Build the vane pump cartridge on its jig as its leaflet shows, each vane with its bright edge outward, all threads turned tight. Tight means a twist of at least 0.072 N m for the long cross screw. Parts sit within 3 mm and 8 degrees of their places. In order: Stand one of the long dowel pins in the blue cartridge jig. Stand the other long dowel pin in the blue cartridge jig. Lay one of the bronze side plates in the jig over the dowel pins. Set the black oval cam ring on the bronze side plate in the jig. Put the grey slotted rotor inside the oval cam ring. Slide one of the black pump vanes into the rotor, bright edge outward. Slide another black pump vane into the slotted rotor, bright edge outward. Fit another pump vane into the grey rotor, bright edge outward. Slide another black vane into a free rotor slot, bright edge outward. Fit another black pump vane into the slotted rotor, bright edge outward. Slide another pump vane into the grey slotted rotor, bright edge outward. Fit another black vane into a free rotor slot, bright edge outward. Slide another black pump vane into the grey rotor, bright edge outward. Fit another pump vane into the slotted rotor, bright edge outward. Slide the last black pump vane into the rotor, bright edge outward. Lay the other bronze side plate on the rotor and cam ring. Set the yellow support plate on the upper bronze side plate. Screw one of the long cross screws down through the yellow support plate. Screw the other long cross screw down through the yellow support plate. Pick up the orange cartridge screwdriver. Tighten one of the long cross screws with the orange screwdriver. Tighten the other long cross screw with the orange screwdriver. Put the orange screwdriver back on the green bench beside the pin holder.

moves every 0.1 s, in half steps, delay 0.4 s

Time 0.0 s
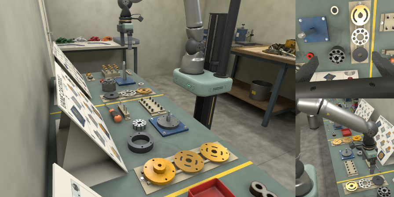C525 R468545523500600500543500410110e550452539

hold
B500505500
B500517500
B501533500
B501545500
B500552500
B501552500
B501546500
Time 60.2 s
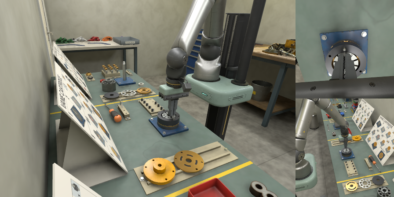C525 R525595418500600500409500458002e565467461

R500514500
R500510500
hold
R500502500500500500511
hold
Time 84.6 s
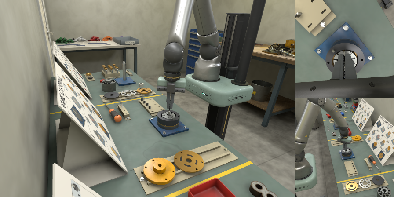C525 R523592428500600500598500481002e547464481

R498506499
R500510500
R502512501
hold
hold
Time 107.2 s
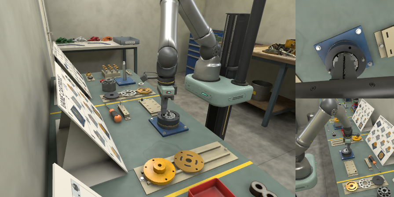C525 R517596422500600500488500599002e528474486

hold
hold
hold
hold
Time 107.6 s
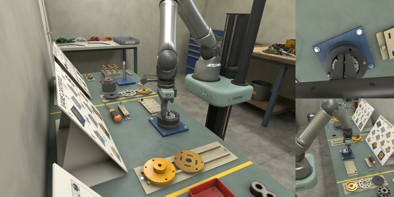C525 R516598422500600500488500599002e527475486

hold
R500492500
R499484502500504500500
R496482509500516500500
R492486521500532500500
R484492538500554500500
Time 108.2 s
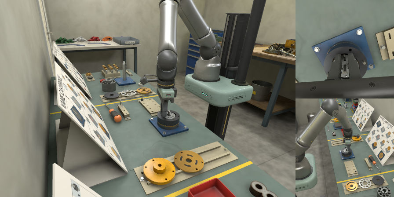C525 R517598422500600500488500599013e527475486

R476498552500574500500
R473500560500588500500
R471500566500598500500
R470500567500600500500
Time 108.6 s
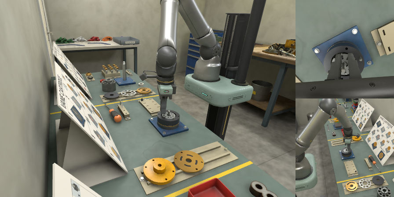C525 R515594426500600500506500600013e531471489

R470500567500600500500
R470500567500600500500
R470500570500602500500
R470500570501602498500
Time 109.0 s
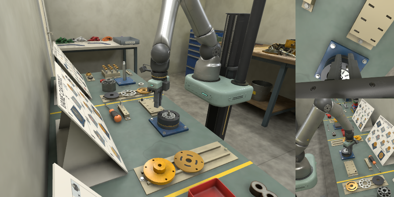C525 R509594440500600500570500572013e536466493

R470500567501600498500
R470500567500600500500
R470500567502598501500
R472508561502590501500
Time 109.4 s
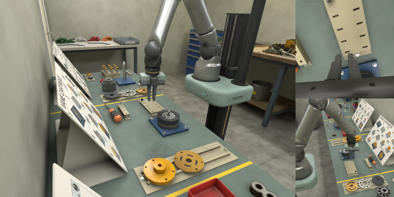C525 R503594455500600500600500501013e540463496

R477520550500576500500
R484534538500556500500
R489542524500536500500
R494538511500518500500
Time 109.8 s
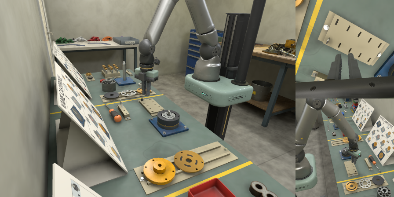C525 R496594471500600500573500431013e541462497

R499526504
R500516500
R500510500
hold
